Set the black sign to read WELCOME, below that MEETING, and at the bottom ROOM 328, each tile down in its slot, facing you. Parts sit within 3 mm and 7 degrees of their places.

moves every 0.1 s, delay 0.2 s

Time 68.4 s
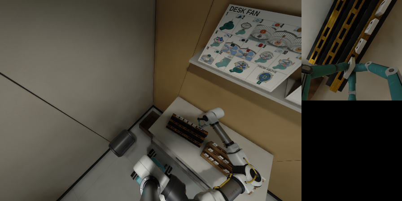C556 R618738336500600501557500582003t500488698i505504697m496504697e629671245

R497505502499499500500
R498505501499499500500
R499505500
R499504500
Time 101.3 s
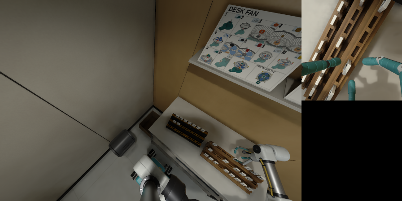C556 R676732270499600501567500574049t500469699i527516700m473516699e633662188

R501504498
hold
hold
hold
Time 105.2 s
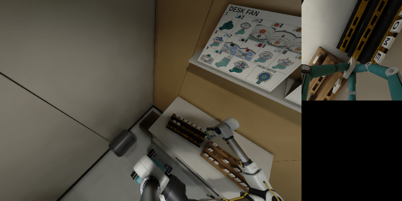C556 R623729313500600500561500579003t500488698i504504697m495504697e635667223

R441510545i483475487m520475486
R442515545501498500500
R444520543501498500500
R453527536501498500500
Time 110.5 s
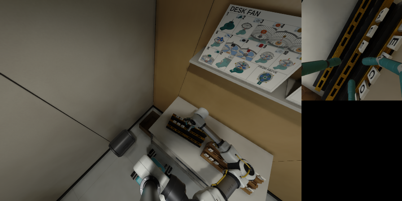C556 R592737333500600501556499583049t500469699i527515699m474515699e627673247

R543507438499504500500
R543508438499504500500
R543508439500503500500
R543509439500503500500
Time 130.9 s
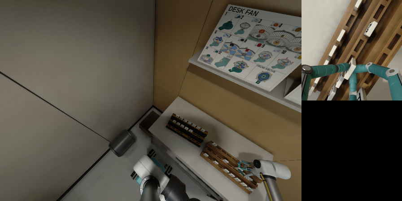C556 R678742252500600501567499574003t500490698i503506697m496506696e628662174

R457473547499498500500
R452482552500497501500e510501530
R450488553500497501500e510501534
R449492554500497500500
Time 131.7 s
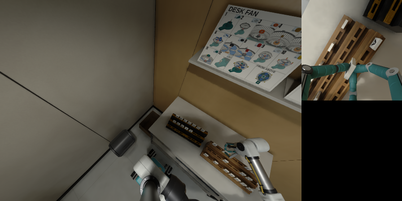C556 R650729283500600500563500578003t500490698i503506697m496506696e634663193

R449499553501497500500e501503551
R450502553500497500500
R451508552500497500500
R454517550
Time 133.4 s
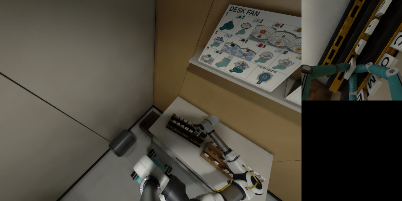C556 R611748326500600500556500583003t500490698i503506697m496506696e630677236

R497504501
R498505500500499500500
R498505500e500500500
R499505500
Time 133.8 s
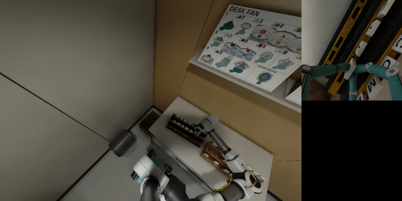C556 R610750326498600499555502584003t500490698i503506697m496506696e630678237

R499504500
R499504499
R499505499
R498505500
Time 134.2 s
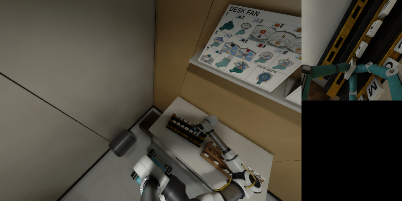C556 R610752326498600499554502584003t500490698i503506697m496506696e630678237

R498505500
R498503500
hold
hold
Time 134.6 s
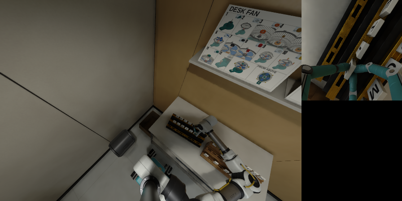C556 R610754326498600499554502584003t500490698i503506697m496506696e629679237

Rt500524490i474482485m526482486
R499498500t500510496i489492495m511492495
Rt500499500i500500501m500500501
Rt500499500i501501500m499501500
R498498500t500499500i501501500m499501500
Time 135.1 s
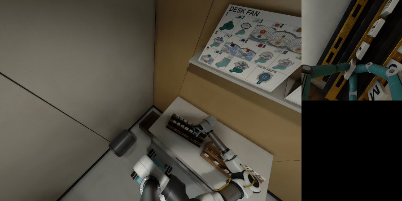C556 R610755326498600499554502584004t500489698i504506697m495506697e629679237

R498496500t500499500i501501499m498501499
R498487500t500496500i504502500m496502500
R500475499t500488500i513505501m488505501
R506466494500501499500t500483501i519508502m483507502
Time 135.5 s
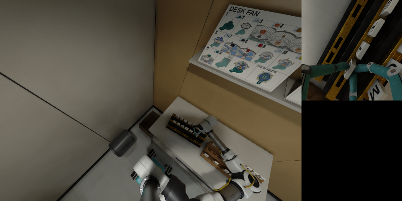C556 R610755326498600499554502584009t500487698i506507698m494507697e629679237

R514462486i517506501m484506502
R528465474501502499500i510504501
R541470463501502499500e513482456
R550477455501502499500m498501500e512482448
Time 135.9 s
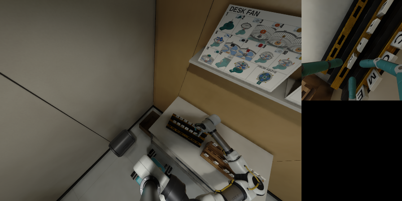C556 R613744324498600499555502584042t500470699i523514699m478514699e631675234

R554482452500502499500
R555488451500503499500
R556490451
R556492450499503500500
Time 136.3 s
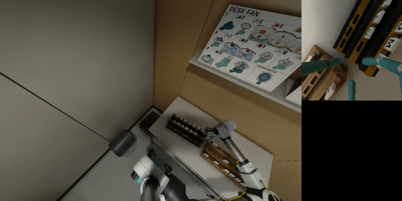C556 R629736310500600501557500582049t500469699i527516700m473516699e635669218

R556492451499503500500
R556493451499503500500e497490461
R556493450500503499500e496491464
R556492450500503499500e496490469
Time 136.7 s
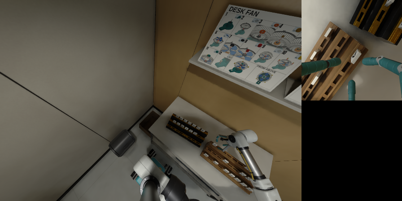C556 R650733292499600500560500580049t500469699i527516700m473516699e635666201

R556492450500503499500
R556493451500503500500
R556494451
R556496451499503499500
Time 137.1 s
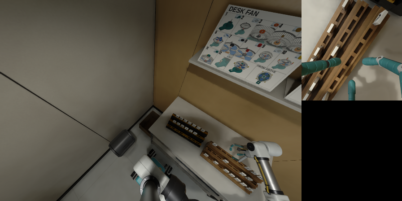C556 R671731274500600501563500578049t500469699i527516700m473516699e633662189

R555499451499503499500
R550504455
R543509461500502499500e501499503
R530513473
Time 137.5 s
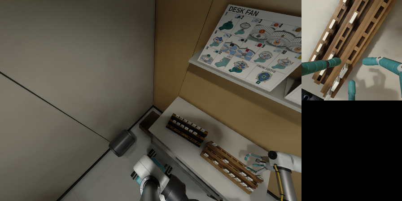C556 R691730256499600500565500576049t500469699i527516700m473516699e632661185

R517514484
R506510493
R501505498
hold
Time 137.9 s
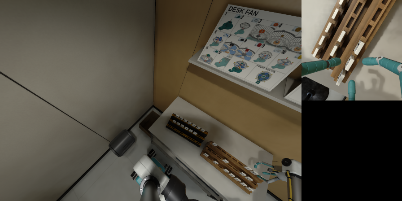C556 R704734245499600501567500574049t500469699i527516700m473516699e632661186

hold
hold
R497506501t500505500i495497500m504497500
R496514501t500510500i490494500m509495500
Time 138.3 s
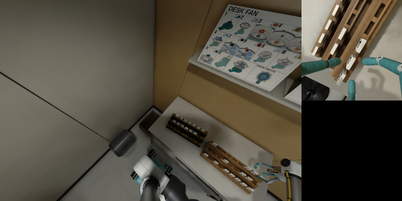C556 R705736244500600500567500574049t500469699i527516700m473516699e632662186

R496520501t500511500i490494500m510494500
R497519501t500511500i489494500m510494500
R498514500t500511500i490494500m510494500
R498508500t500501500i498499499m501499500
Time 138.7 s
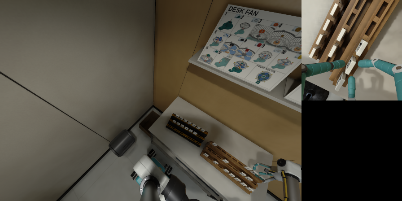C556 R704742245500600500567500574025t500481699i516509700m483510699e632664186

Rt500508497i489493495m511494496
Rt500518493i477486489m523487490
R498498500500501500500t500530488i464479481m536479481
Rt500530487i470479483m529481484
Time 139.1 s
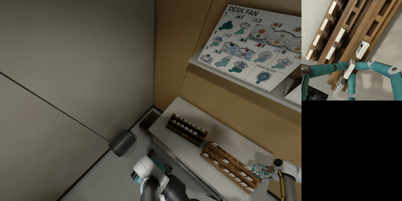C556 R704745245500600500567500574010t500487698i508505697m491506698e632665186

Rm530481482
R498497500t500528488i470480482
R498488500
R498477500
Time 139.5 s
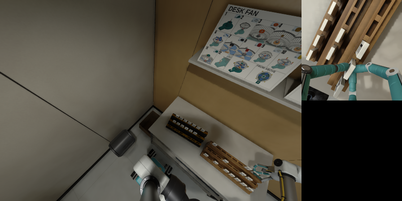C556 R704745245500600500567500574003t500489697i503505696m496505696e632665186

R496463502
R491454506500499500500
R479453517
R466459528500498500500
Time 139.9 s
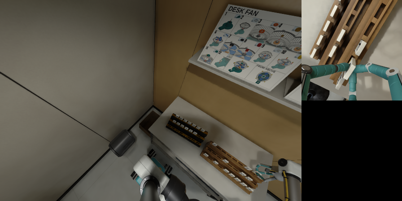C556 R704736245500600500567500574003t500489697i503505696m496505696e632663186

R453471540499498500500e501493503
R445481547500498500500e502496506
R441491551500497500500e503499511
R440497551500497501500e503503514
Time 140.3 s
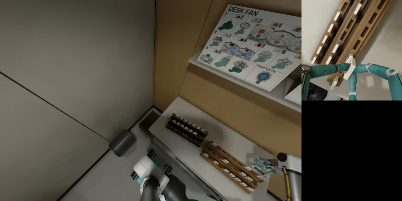C556 R692723256500600500566500575003t500489697i503505696m496505696e632659185

R439501551500497501500e504505519
R439503552500497501500e505507526
R440503552e505506530
R440503552500497501500e504507532
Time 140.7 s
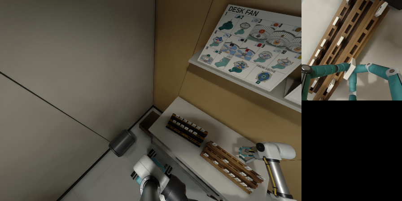C556 R668723277500600500563500578003t500489697i503505696m496505696e634660192

R440504551e504505537
R440505551500497500500
R440508551501497500500
R441512550501497500500
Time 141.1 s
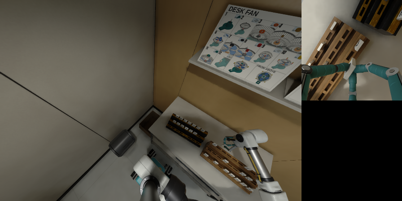C556 R647724296500600500560500580003t500489697i503505696m496505696e636662206

R444522548
R449531544500498500500
R459540534500498501500
R471544524e492522522
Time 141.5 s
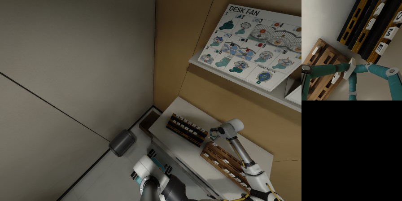C556 R630730312500600500558500582003t500489697i503505696m496505696e635665218

R484540512501499500500e494519510
R492531505e496514503
R497517501e499507497
R498507500e500503498
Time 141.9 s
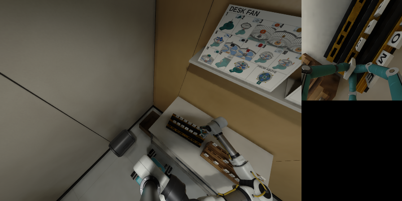C556 R621746319500600499556501583003t500489697i503505696m496505696e633673228

hold
hold
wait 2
R498500501499498501500
R497503501498497501500
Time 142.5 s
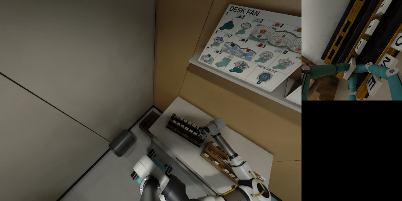C556 R620749320500600500556500583003t500489697i503505696m496505696e632675228

R497504501498497501500
R497505501
R498505500
R498505500
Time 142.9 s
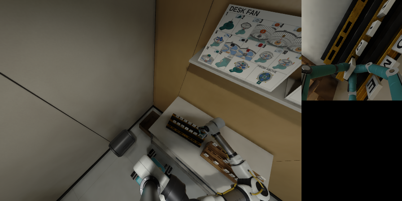C556 R620750320499600498554502584003t500489697i503505696m496505696e632675230

R499504500
R499504500
R499505500
R498505500
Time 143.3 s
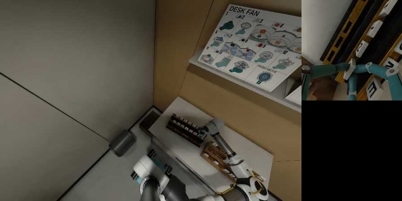C556 R620752320499600498553502584003t500489697i503505696m496505696e632676230

R498505500
R498504500
hold
hold
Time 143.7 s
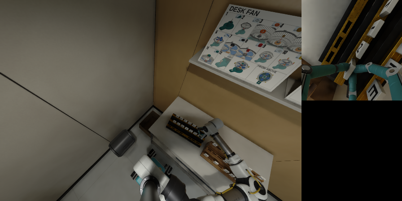C556 R620754320499600498553502584003t500489697i503505696m496505696e631677230

hold
Rt500521492i477484488m523485488
Rt500507498i492494497m508495497
R499498499t500499500i501500500m499500500
Rt500499500i501501500m499501500
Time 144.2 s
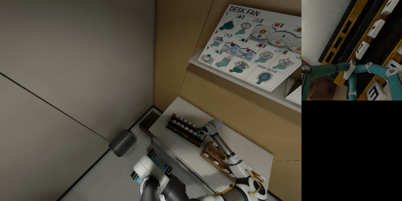C556 R620755320499600498553502584003t500489697i503505697m495505696e631678230

Rt500499500i501501500m499501500
R498496500t500499500i502501500m498501500
R498488500t500494500i507503500m494503500
R499477499t500485500i516507501m487506501
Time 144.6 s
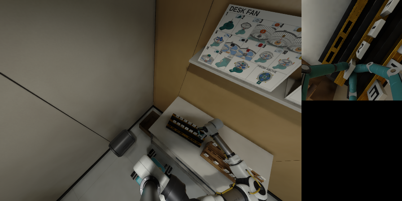C556 R620754320499600498553502584009t500486698i505507697m493507697e631678230

R500468495t500483501i519508502m483508502
R501463488501501499500t500489501m486506502
R504468473501503499500i508503501
R507476457501505499500m496501501
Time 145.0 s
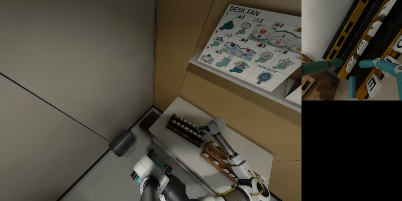C556 R620747319499600498554502584041t500470699i522514699m479513699e632675229

R510488443501507500500e507489440
R512499435500508500500
R512510434500508500500
R511519438500507500500
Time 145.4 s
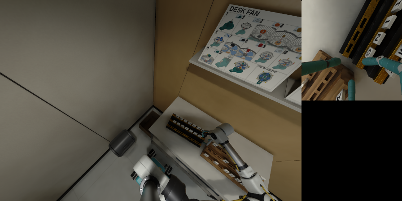C556 R623739303500600500559500581049t500469699i527516699m473515700e635671215

R509527450500506500500
R506532464499505500500
R503531480
R500525491
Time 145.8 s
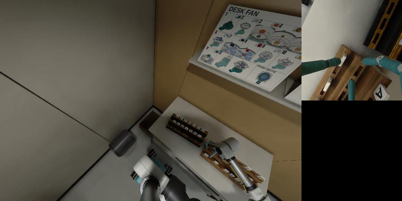C556 R627747283500600501566499575049t500469699i527516699m473515700e633670193

R499514497
hold
hold
hold
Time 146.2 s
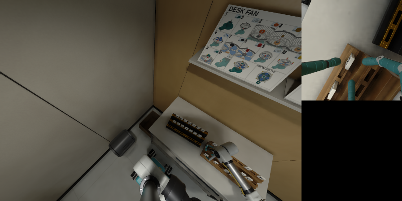C556 R628756279500600500567500574049t500469699i527516699m473515700e631673188

R498507499t500502501i498499501m503498500
R497516499t500507500i493496500m508496499
R497521499t500512500i490494500m511494500
R498520499t500512500i489494500m511494500
R499514500t500512500i490494500m510494500
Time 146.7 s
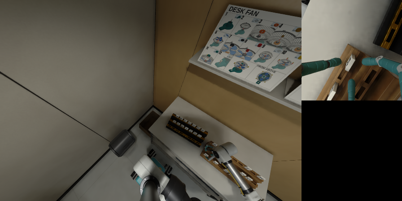C556 R628758279500600500567500574044t500471700i525514700m476514700e631674188

R498508500t500507500i495497500m501500500
R498503500t500508497i490494496m511494496
Rt500502500i498499500m502499500
Rt500499500i501500500m503498500
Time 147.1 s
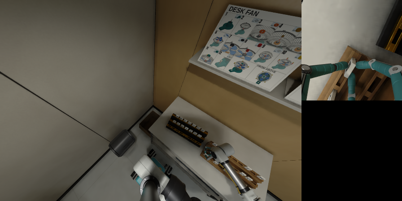C556 R628765279500600500567500574016t500486699i512507699m487508699e631676189

Rt500501500i499498500m501498500
R499499500t500514495i483489493m516489493
Rt500525489i469482484m529482484
Rt500530486i467480481m533480480
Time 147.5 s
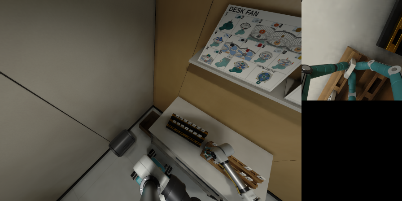C556 R628765279500600500567500574012t500486699i511507699m491506699e631676188

R499493500t500530487i469480481m532480481
R499484500i469479481m531479481
R497474502t500528488m531478481e502488496
R494466504m531479481e503486499
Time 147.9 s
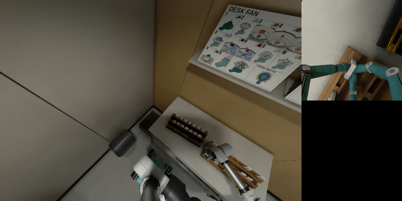C556 R628764279500600500567500574003t500490697i504505697m496505697e631676188

R485465513500499500500e505488509
R472470525500498500500
R459478537
R450486546499497500500
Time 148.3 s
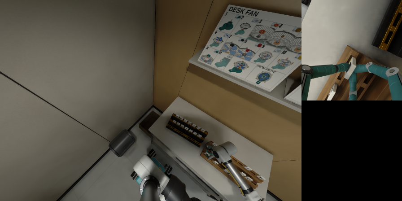C556 R625753282500600501567499575003t500490697i504505697m496505697e633672192

R445491550499497500500
R443495552500497500500
R443498552500497500500e493513565
R443499551e489510565
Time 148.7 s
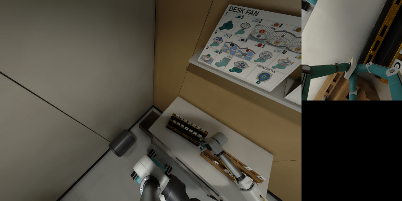C556 R610748296500600500564500577003t500490697i504505697m496505697e634675208

R443500552501497500500e485508565
R444500552501497500500
R444500552501497500500
R444500551501497500500
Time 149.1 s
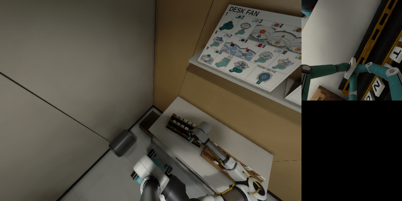C556 R590748314500600500562500579003t500490697i504505697m496505697e630679233

R443502551
R443505551501497500500
R447510548e461504552
R453515542501498500500
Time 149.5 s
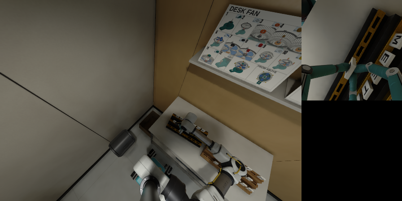C556 R568749335500600500559500581003t500490697i504505697m496505697e616683262

R465518532501498500500
R478521518
R490517508
hold
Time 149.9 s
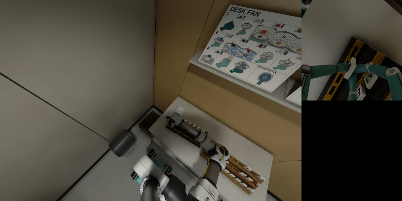C556 R555754348500600500557500582003t500490697i504505697m496505697e607684273

R499503500
hold
hold
hold
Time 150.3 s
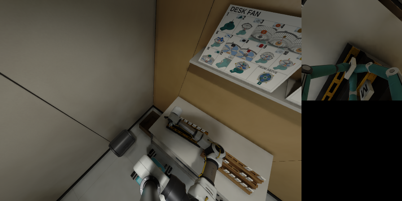C556 R552758350500600500556500583003t500490697i504505697m496505697e604687274

R498500499
R497502499499500500500
R496504498
R497505499498500500500
R498505499499500500500
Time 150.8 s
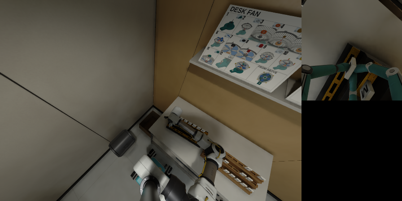C556 R552759350500600500556500583003t500490697i504505697m496505697e604687275

R498505500
R498505500
R499505500
R499505500
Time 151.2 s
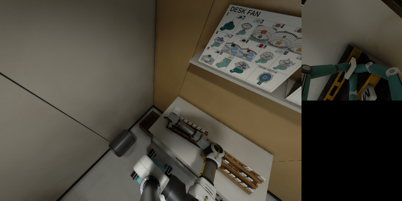C556 R552761350500600499556501583003t500490697i504505697m496505697e603688275

R499505500
R499505500
R498505499
R498505499
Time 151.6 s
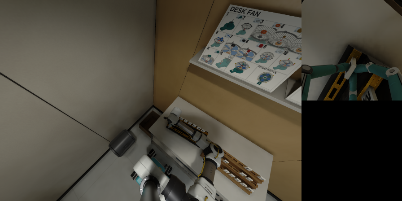C556 R552763350500600499556501583003t500490697i504505697m496505697e603689274

hold
R499501500
hold
hold
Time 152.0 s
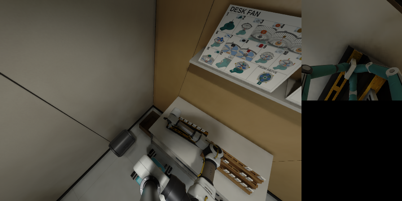C556 R552765350500600499556501583003t500490697i504505697m496505697e603690274

hold
hold
R499500500
R499501500
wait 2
R499500499t500519493i479486489m521486489
Rt500504499i495497498m505497498
Rt500499500i501500500m499500500
